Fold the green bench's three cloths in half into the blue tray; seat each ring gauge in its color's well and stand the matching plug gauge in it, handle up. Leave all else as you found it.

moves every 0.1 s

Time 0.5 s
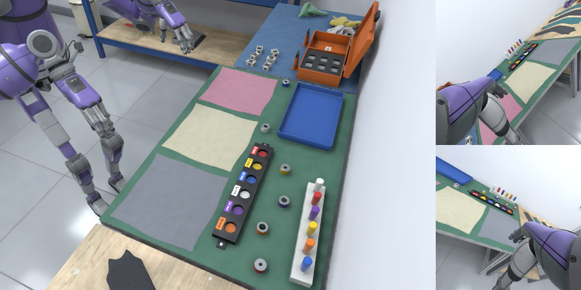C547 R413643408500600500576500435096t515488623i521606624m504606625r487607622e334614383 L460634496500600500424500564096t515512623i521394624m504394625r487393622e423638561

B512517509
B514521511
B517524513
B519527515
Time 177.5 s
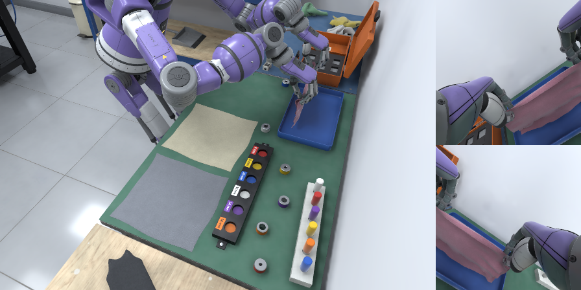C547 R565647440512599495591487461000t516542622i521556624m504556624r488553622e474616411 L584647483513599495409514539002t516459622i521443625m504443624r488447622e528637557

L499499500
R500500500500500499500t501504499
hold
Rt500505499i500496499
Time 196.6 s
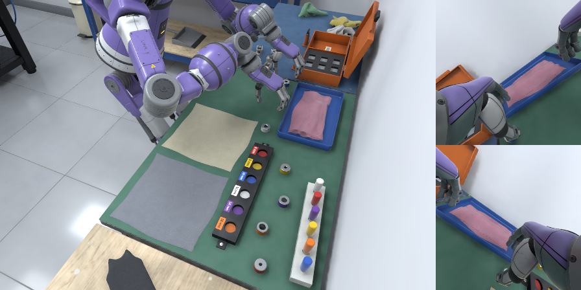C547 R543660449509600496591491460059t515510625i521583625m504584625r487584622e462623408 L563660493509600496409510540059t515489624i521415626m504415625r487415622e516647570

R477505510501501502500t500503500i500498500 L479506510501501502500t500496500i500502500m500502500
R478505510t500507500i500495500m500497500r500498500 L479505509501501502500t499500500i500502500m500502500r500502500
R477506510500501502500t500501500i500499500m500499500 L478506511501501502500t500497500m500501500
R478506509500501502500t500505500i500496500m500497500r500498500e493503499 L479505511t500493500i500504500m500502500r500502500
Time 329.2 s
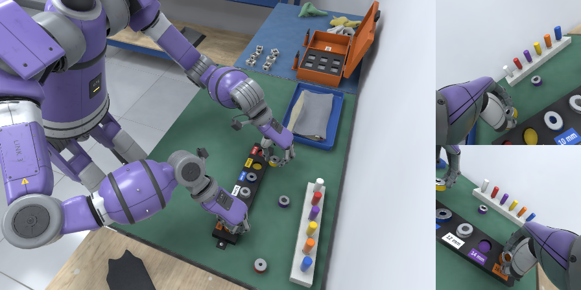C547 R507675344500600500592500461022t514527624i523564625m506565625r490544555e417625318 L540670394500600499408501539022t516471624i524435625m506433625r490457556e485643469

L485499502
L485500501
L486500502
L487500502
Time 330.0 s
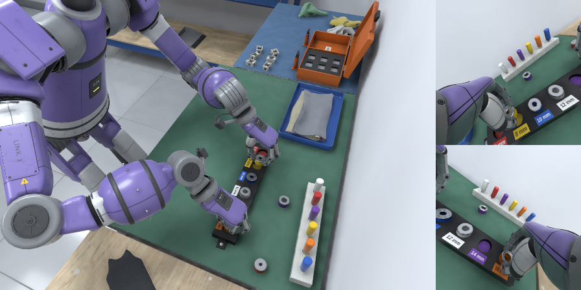C547 R506675344500600500592500461022t515528624i523565625m506565625r490544555e417625318 L529670395500600499408500538022t515471624i524435625m506433625r490457556e480647471

L497503500
L498503500
L498502500
L498501500
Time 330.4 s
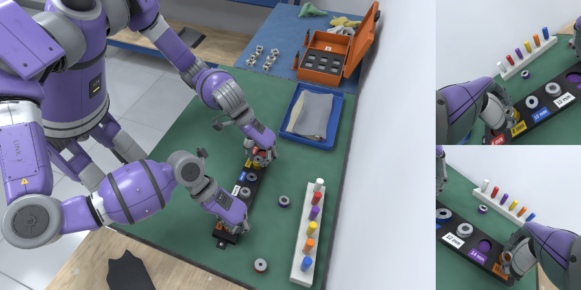C547 R506675344500600500592500461022t515528624i523565625m506565625r490544555e417625318 L528672395500600500408500539022t515471624i524435625m506433625r490457556e479647472

hold
L500500500
hold
L500500500
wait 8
L500500500
L500501500
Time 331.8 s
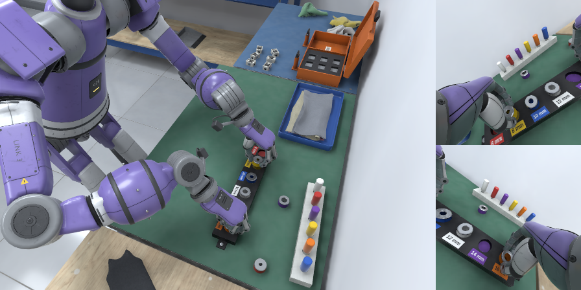C547 R506675344500600500592500461022t515528624i523565625m506565625r490544555e417625318 L528672395500600499408500539022t515471624i524435625m506433625r490457556e479648472

R500500500
L500501500
Rt500506499i500496499m500497499 L500501500
Rt500501500i500500501m500499500 L500502500
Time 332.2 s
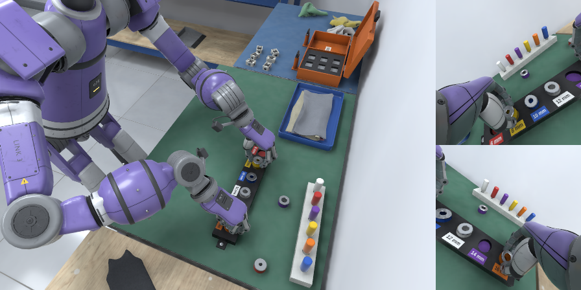C547 R506675344500600500592500461023t515527624i524565625m506565625r490544555e417625318 L528673395500600499408500539022t515471624i524435625m506433625r490457556e479648472

Rt500499500i500501500m500501500
Rt500499500i500502500m500502500 L500501500
Rt500501500i500500499m500500499 L500501500
Rt500500499i500501500m500500499 L500502500
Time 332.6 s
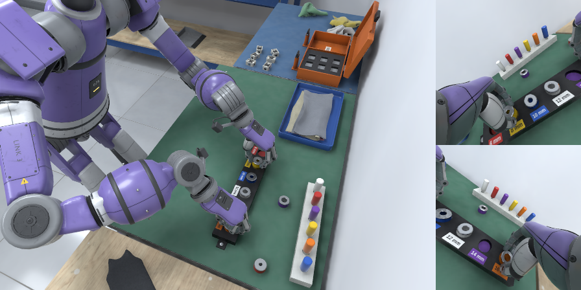C547 R506675344500600500592500461026t515526624i524566625m506567625r490544555e417625318 L528673395500600500408500539022t515471624i524435625m506433625r490457556e479648472

Rt500495500i499506500m500505500 L500502500t501487497i498508498
Rt500492500i499509500m500508501r500498504 L500502500
Rt500494501i500509500m500506501r500499505 L500502500
R500499500i500508500m500504500r500499505
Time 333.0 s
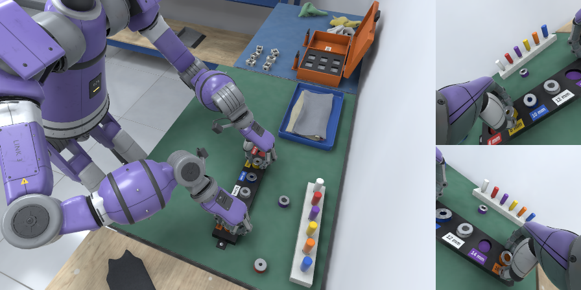C547 R506675344500600500592500461040t514519624i523575625m506574625r490542560e417625318 L528674395500600499408500539022t515471624i523435625m506433625r490457556e479648472

R500497500i501503500r500499505 L500502500
R500495500i500499500r500499504
R500493500r500498504 L500502500
R500492500i500498500
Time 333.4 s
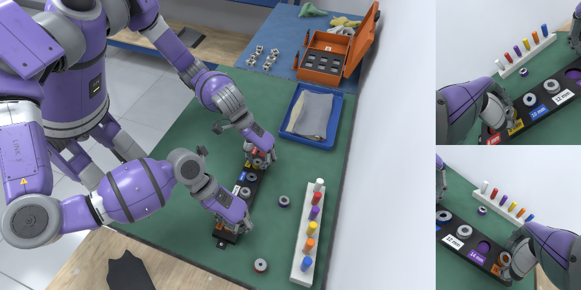C547 R506673344500600500592500461042t515519625i523576625m506575625r490540565e417624318 L528675395500600500408500539022t515471624i523435625m506433625r490457556e478648472

R500492499 L500501500
R500493499r500500501
R500494500
R500496500
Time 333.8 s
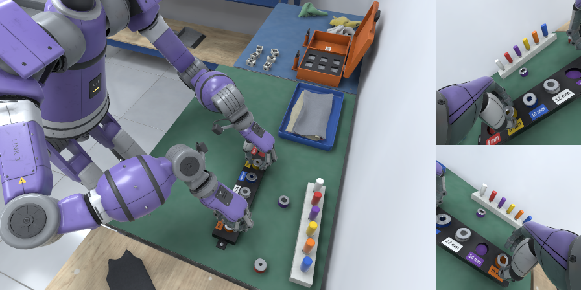C547 R506670344500600500592500461042t515519625i524575625m506575625r490540566e417623317 L528675395500600499408500539022t515471624i523435625m506433625r490457556e478648472

hold
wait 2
R501500499
R502499497
R504498495
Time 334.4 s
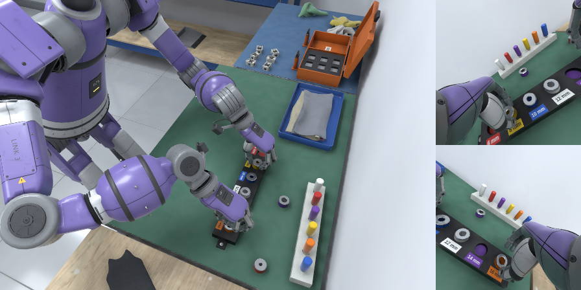C547 R507670343500600500592500461042t515519625i524575625m506575625r490540566e417623317 L528675395500600500408500539022t515471624i523435625m506433625r490457556e478648472

R505498492
R507498489e503494497
R509498486 Le502498502
R511498484
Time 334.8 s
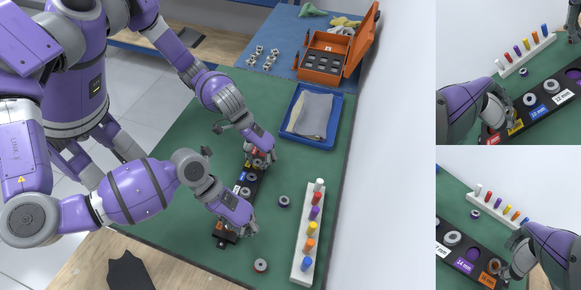C547 R510669339500600500592500461042t515519625i524575625m506575625r490540566e418621316 L528675395500600500408500538022t515471624i523435625m506433625r490457556e479648472

R512500482
R513501481
R514502480
R515502479
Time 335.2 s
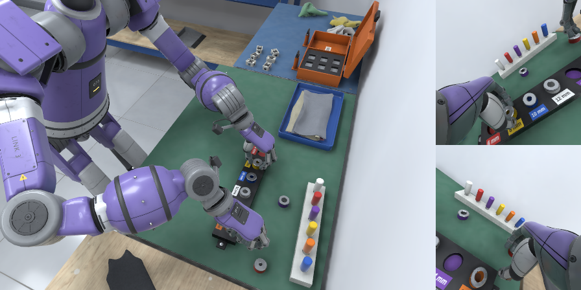C547 R515669331499600500592501461042t515519625i524575625m506575625r490540566e421620317 L528675395500600500408500538022t515471624i523435625m506433625r490457556e479648473

R515502479
R514502481
R512503484
R509504487
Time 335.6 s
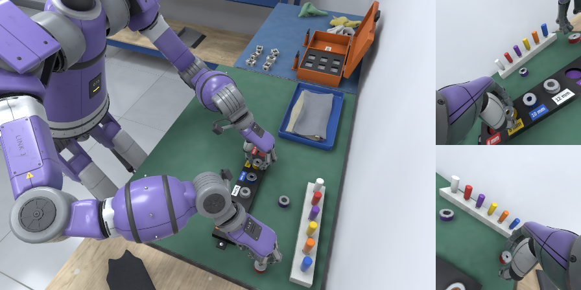C547 R521671323499600500592501461042t515519625i524575625m506575625r490540566e424619318 L528675395500600500408500538022t515471624i523435625m506433625r490457556e479648473

R506505490
R504506494
R502507497
R501508498
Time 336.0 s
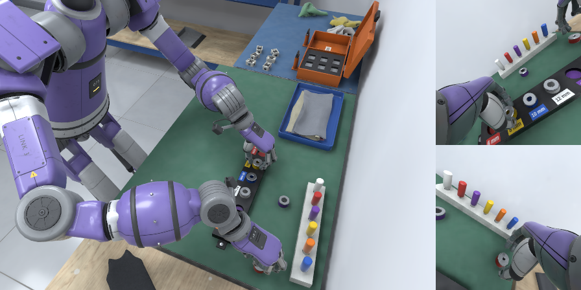C547 R523673320500600500592500461042t515519625i524575625m506575625r490540566e426619319 L528675395500600500408500539022t515471624i523435625m506433625r490457556e479648473

R501508499
R501508499
R500508500
R500507500
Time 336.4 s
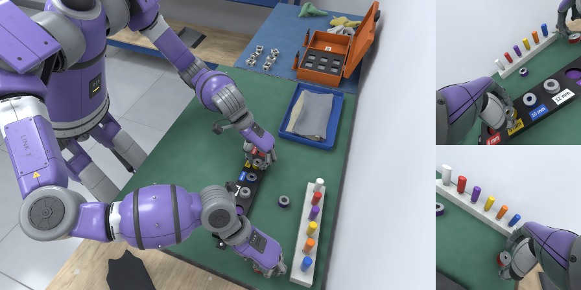C547 R523676320500600500592500461042t515519625i524575625m506575625r490540566e426621319 L528675395500600500408500539022t515471624i523435625m506433625r490457556e479648473

R500506500t501501499
R500504500i500499500m500499500
R500503500
hold
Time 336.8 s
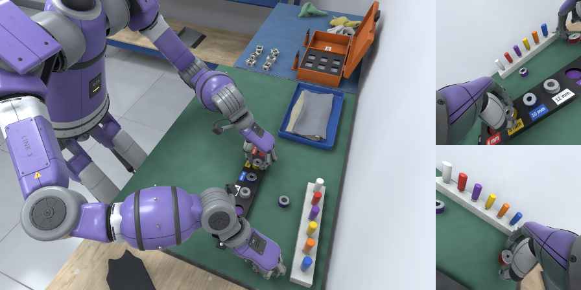C547 R523678320500600500592500461040t515520624i523575625m506575625r490540566e426621320 L528675395500600500408500539022t515471624i523435625m506433625r490457556e479648473

hold
Rt500501500i500498500m500498500
Ri500499500m500499500
Rt500506500i500497500m500497500r500500498
Rt500499500i500501500m500501500r500501500
Rt500504500i500498500m500498500r500500499
Rt500499500i500499500m500499500r500500501
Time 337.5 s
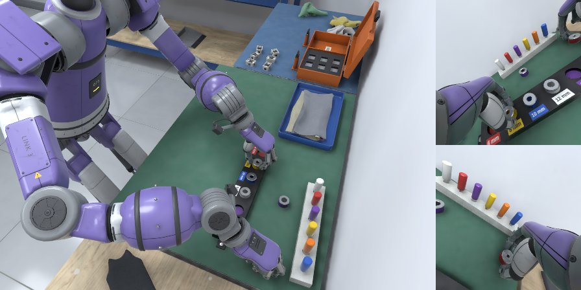C547 R523678320500600500592500461034t515523624i523572625m506572625r490540565e426622320 L528675395500600500408500539022t515471624i523435625m506433625r490457556e479648473

Rt500504500i500498500m500498500r500499500
Rt500500501r500500501
Rt500501500
Rt500506499i500496499m500496499r500501499
Rt500501500i501500500m501500500r499500500
Rt500505499i500498500m500498500r500500499
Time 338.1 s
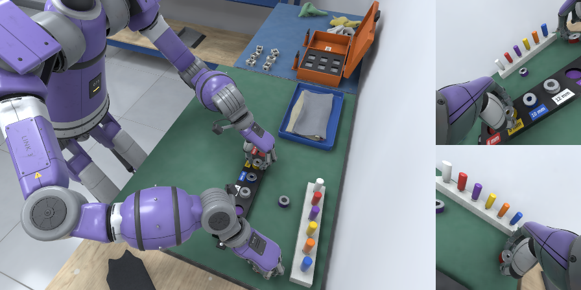C547 R523678320500600500592500461028t515527624i524570625m507570625r490540566e426622320 L528675395500600500408500539022t515471624i523435625m506433625r490457556e479648473

Rt500508498i499497499m500497499r500500497
Rt501513497i499494499m499494498
Rr500500497
Ri500494499m500494498r500500497
